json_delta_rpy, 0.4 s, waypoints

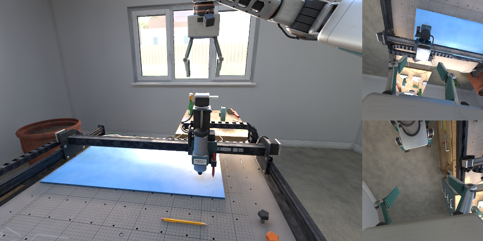R 417 42 1223, 0 0 -100, 0 100 0, 144. L 390 711 1191, 26 0 -97, 1 100 0, 94. Camera -254 694 1209, 94 15 -30, 15 -99 -1

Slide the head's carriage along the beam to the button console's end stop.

{"done": true}
